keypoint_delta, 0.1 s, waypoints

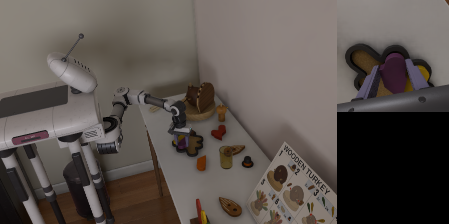R -55 1101 1452, 0 100 0, -93 0 36, 48. Base. Camera 1144, -6 52 85, 99 12 0

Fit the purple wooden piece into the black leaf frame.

R498513499491499504510499497 B500500500
